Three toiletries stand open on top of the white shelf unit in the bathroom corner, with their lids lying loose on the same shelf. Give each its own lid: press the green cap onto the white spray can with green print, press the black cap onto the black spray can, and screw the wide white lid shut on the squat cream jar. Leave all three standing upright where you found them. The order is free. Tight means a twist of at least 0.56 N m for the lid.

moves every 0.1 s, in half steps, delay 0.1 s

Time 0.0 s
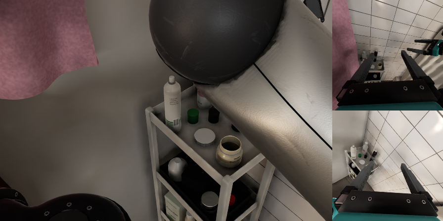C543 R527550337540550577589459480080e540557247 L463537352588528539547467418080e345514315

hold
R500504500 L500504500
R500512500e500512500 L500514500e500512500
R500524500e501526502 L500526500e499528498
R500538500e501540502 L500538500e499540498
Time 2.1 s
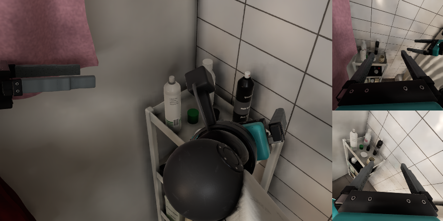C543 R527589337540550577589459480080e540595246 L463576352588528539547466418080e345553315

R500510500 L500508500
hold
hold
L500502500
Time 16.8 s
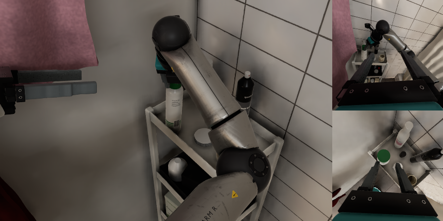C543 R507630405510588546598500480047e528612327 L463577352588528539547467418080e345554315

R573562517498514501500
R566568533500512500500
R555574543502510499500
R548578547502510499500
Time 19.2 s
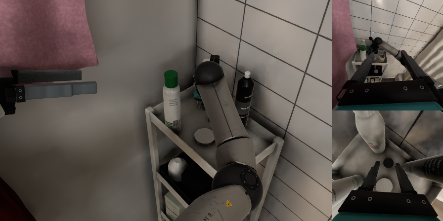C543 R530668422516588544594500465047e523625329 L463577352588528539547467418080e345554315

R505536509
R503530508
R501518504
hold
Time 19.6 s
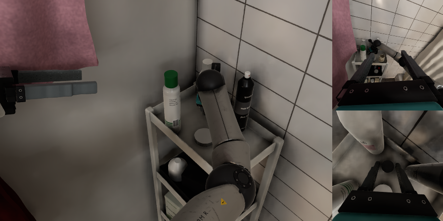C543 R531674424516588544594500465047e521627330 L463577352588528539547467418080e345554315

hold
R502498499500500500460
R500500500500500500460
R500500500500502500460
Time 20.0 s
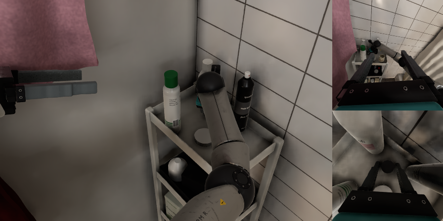C543 R531675424516588544594500465037e521627330 L463577352588528539547467418080e345554315

R500500500500500500466
hold
hold
hold
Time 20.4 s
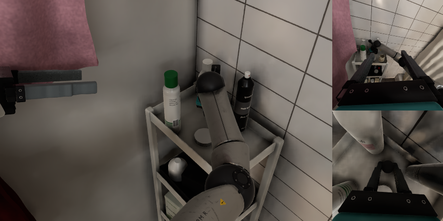C543 R531675424516588544594500465032e521627330 L463577352588528539547467418080e345554315

hold
R500498500
R499480498500502500500
R498458494500504500500
R497434486500504500500
R497418478500506500500
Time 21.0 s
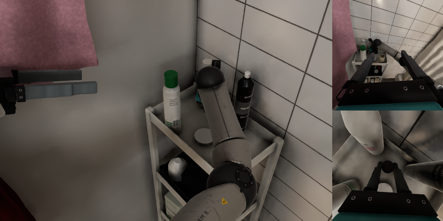C543 R531669423517588544593500464032e522625330 L463577352588528539547466418080e345554315

R498408469500506500500
R499408466500506500500
R504408463498506501500
R512410460498506501500
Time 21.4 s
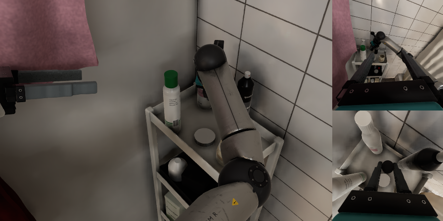C543 R530650417519588544591500460032e527619327 L463577352588528539547467418080e345554315

R523412461500506500500
R530416464500506500500
R540422469498508501500
R547432476498506501500
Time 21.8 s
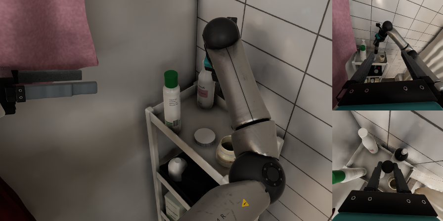C543 R537629408521588542589500454032e530609324 L463577352588528539547466418080e345554315

R541450484500504500500
R532466489
R518482496499502498500
hold
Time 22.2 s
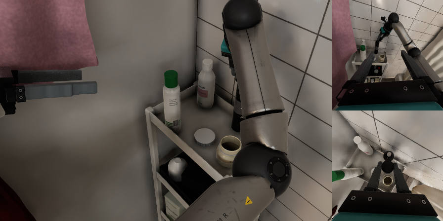C543 R544621405522588541588500453032e530604323 L463577352588528539547467418080e345554315

hold
hold
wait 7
R501500502
R508500512
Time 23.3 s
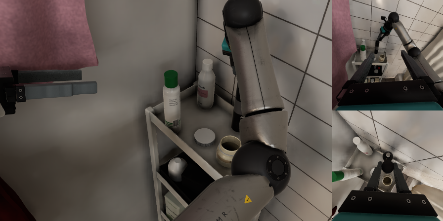C543 R543621406522588541588500452032e530604324 L463577352588528539547467418080e345554315

R515500525
R518500536
R520500540502500499500
R515500531
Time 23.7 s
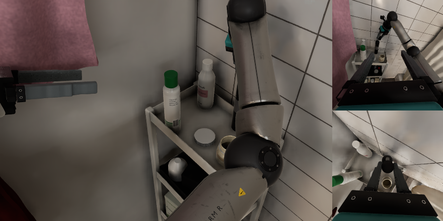C543 R547621411522589541588500452032e525600329 L463577352588528539547467418080e345554315

R511500520
R505504509
R501510504
R500520500
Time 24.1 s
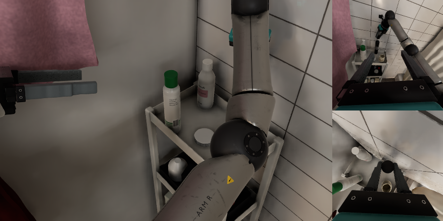C543 R549622415523588541588500453033e523599331 L463577352588528539547467418080e345554315

R500526500
R500528500
R500528500
R500526500
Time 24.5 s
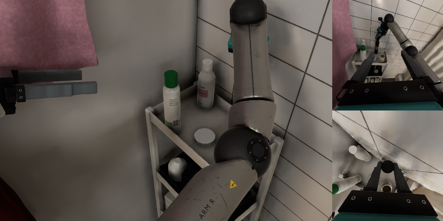C543 R549627415523588541588500452033e525603329 L463577352588528539547466418080e345554315

R500524500
R502528499
R503532501
hold
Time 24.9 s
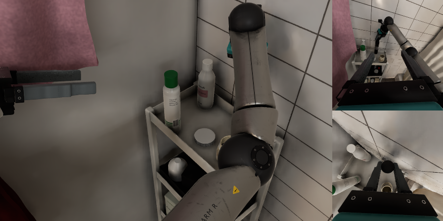C543 R548628415523587543588500453033e526605328 L463577351588528539547467418080e345554315

hold
R503520501
R503506501
R501496502
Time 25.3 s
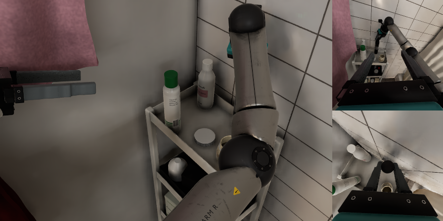C543 R549628415523587543588500453033e526605328 L463577351588528539547467418080e345554315

R500488500
R499486498
hold
hold
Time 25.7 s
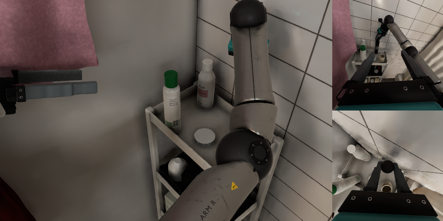C543 R549627415522588541588500453033e525602329 L463577352588528539547466418080e345554315

hold
hold
R500506500
R500512500500500500515
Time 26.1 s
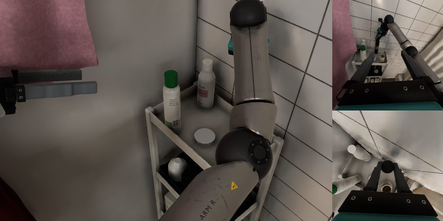C543 R549627415523588541588500453033e525602329 L463577352588528539547467418080e345554315

R500510500
hold
R500502500
hold
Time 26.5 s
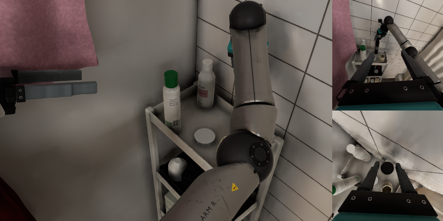C543 R549628415523588541588500452048e525603329 L463577352588528539547467418080e345554315

hold
hold
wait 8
R497494492496494501500
R492488484492488501500
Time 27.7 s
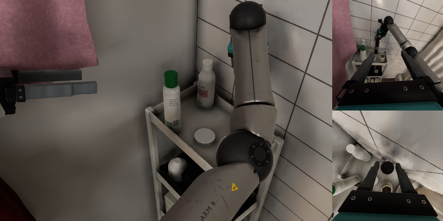C543 R549629415522588541588500453048e525603329 L463577352588528539547467418080e345554315

R487490473488482502500
R480500465484476501528
R473514463480472503500
R466530463480472503500
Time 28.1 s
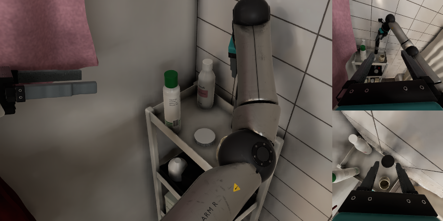C543 R545627409515592535594497467059e526602328 L463577352588528539547467418080e345554315

R458544470480472503500
R454554476480470503500
R450564483480470503500
R449570492480472503500
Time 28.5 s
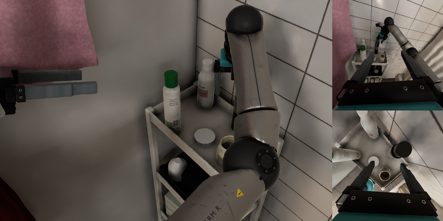C543 R537636403508597525599495486076e527606327 L463577352588528539547467418080e345554315

R449574500480472503500
R451578506480472503500
R460578507480474503500
R469574508482476502500
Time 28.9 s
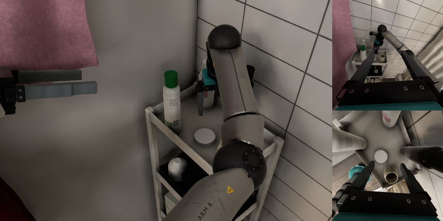C543 R527651403502599511600497508076e523612331 L463577352588528539547467418080e345554315

R481558506488480502500
R491542503492486501500
R498520501
R498506501
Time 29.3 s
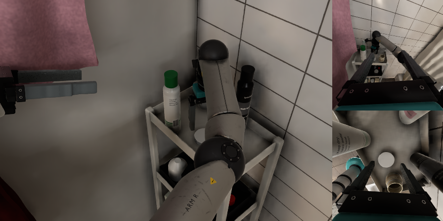C543 R522665404500600500597500523076e516615337 L463577352588528539547467418080e345554315

R500500500500500500500
hold
hold
hold
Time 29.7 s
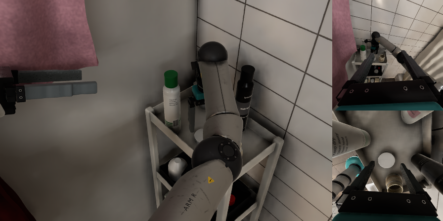C543 R522665404500600500597500523076e516615337 L463577352588528539547467418080e345554315

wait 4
R499516498
R497530497
R497538497
R499536496
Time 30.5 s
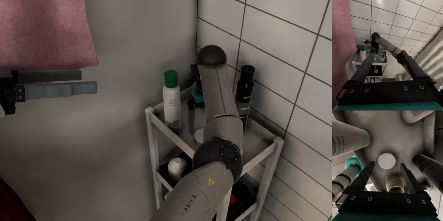C543 R521668403500600500597500523076e516617336 L463577352588528539547467418080e345554315

R499532498
R500528500
R501516502
R500506500
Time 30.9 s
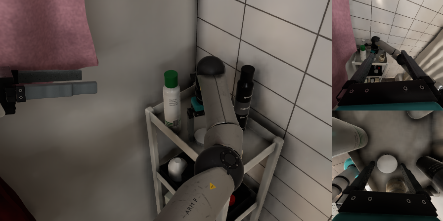C543 R521676403500600500597500523076e516620336 L463577352588528539547467418080e345554315

hold
R500500500500500500460
R500500500500500500460
R500500500500500500460
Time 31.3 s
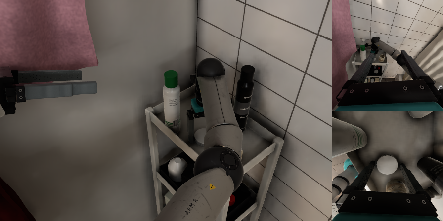C543 R521676403500600500597500523071e517620335 L463577352588528539547467418080e345554315

R500500500500500500460
R500500500500500500490
R500500500500500500490
R500500500500500500490
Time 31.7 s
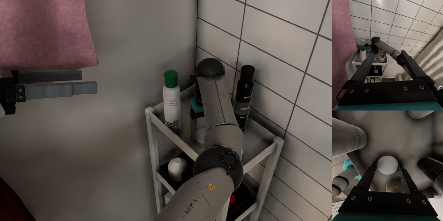C543 R521676403500600500597500523060e517620335 L463577352588528539547467418080e345554315

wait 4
Le498508511
Le494522532
R500500500 Le491532547
Le494536551
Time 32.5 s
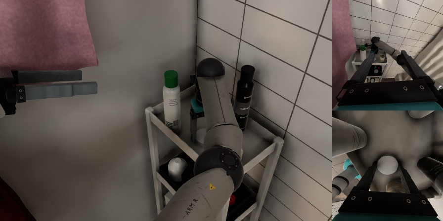C543 R521676403500600500597500523060e517620335 L463577352588529539547467418080e344558321

L500500500e496538550
Le499538547
Le501540548
L477512544e504544549
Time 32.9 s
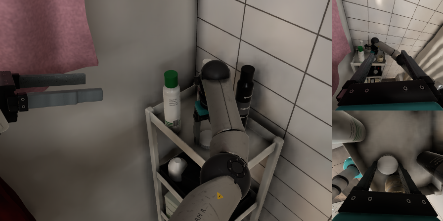C543 R524674399499600502597500523060e517620335 L467575345587528540547470417080e344565330

L470516556e506546549
Le508550550
Le513552551
Le515554550
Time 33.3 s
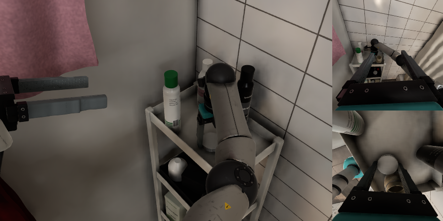C543 R525674396498600504597501523060e517620335 L469573339587527540547474416080e346572339

Le519558551
L447536611e521564550
L448548621475498496500e526570552
R467506566490496495500 L475574633464500506500e550560561
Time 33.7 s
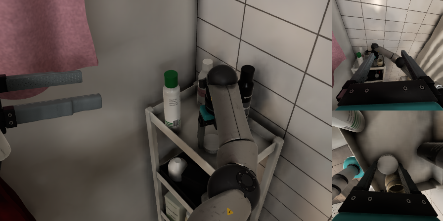C543 R525673394498600504597501523060e517621335 L468566334588522543547481414080e349576343

R470486567491492497500e499488503 L515596645451502523500e585534564
R473530564491500497500e500502500 L454514596492500494500e490502495
L432500574e451512481
hold
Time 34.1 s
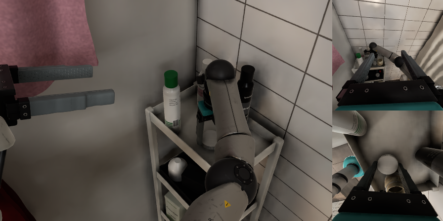C543 R528676397497600502597502524059e516620336 L473565336588522543547485413080e353575345

R450498544497500492500
R456508545 L420510580
hold
hold
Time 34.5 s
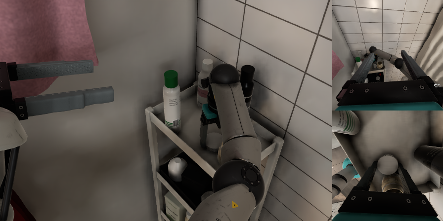C543 R527675397498600503597501524059e517620335 L473564335589522540544485411080e353575345

hold
hold
hold
hold
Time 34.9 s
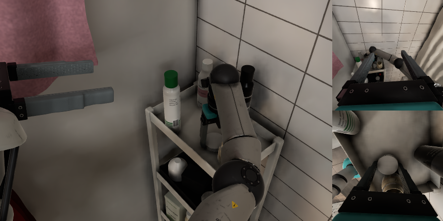C543 R527675397498600503597501524059e517620335 L473564334589522540543485411080e353575345

hold
hold
hold
hold
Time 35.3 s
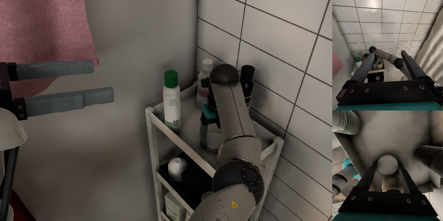C543 R527675397498600503597501524059e517620335 L473564334589522540543485411080e353575345

hold
hold
hold
hold
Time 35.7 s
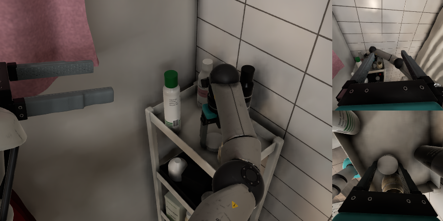C543 R527675397498600503597501524059e517620335 L473564334589522540543485411080e353575345

hold
hold
hold
hold
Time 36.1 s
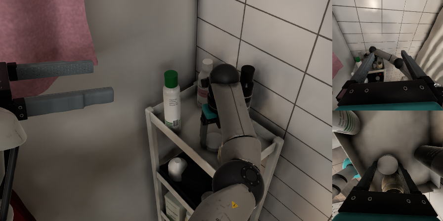C543 R527675397498600503597501524059e517620335 L473564334589522540543485411080e353575345

hold
hold
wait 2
Le481490481
Le470476461
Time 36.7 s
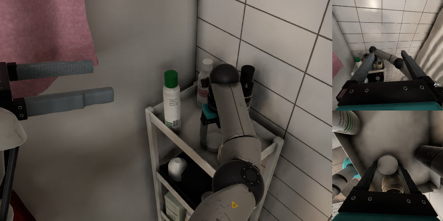C543 R527675397498600503597501524059e517620335 L474564334589522539543485411080e353575345

Le466464450
R453504541494500494500 Le468464450
Le472466448
Le476468449
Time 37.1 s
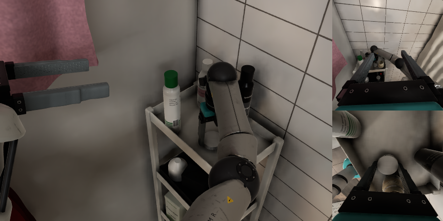C543 R525675399499600502597501524059e517620335 L470565339588522542546482413080e347567334

L443504549496498495500e481470449
Le485470450
Le490472451
Le493470449
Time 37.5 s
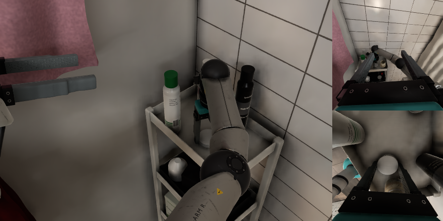C543 R523675401500600501597500524059e517620335 L466565343588521543547481414080e344562326

Le499470448
Le502470444
Le505474452
hold
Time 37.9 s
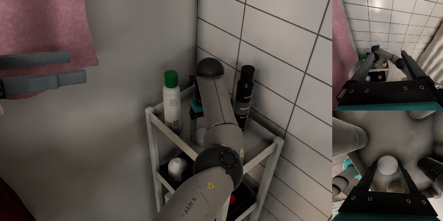C543 R522676403501600500597499524059e517620335 L463565345588521542546480414080e343555313

hold
hold
hold
hold
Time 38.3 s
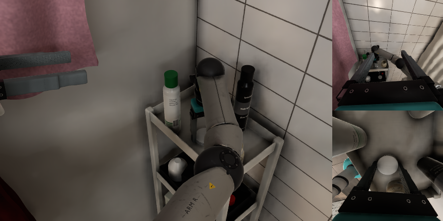C543 R521676403501600500597499524059e517620335 L463565345588521543546480414080e343554312

hold
hold
hold
hold
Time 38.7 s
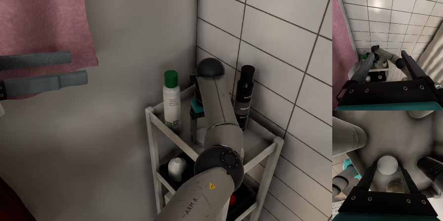C543 R521676403501600500597499524059e517620335 L463565345588521543546480414080e343554312

hold
hold
hold
hold
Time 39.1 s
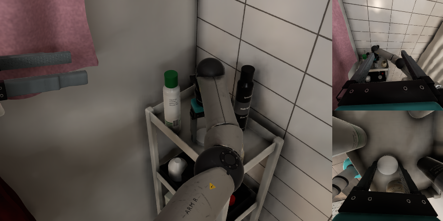C543 R521676403501600500597499524059e517620335 L463565345588521543546480414080e343554312

hold
hold
hold
hold
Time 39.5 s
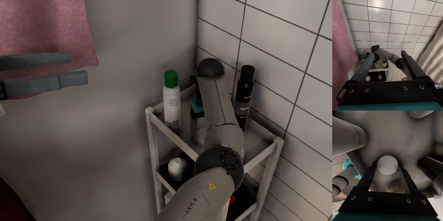C543 R521676403501600500597499524059e517620335 L463565345588521543546480414080e343554312

hold
hold
hold
hold
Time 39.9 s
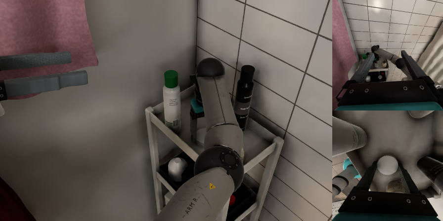C543 R521676403501600500597499524059e517620335 L463565345588521543546480414080e343554312

hold
hold
hold
hold
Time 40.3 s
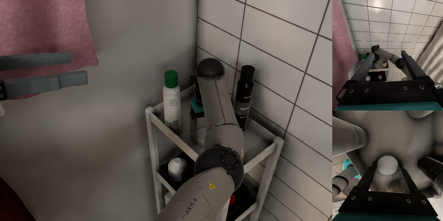C543 R521676403501600500597499524059e517620335 L463565345588521543546480414080e343554312

hold
hold
hold
hold
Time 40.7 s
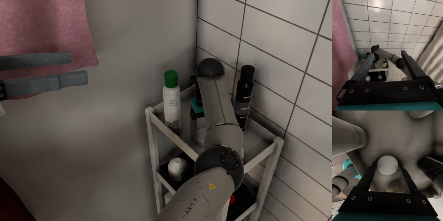C543 R521676403501600500597499524059e517620335 L463565345588521543546480414080e343554312

hold
hold
hold
hold
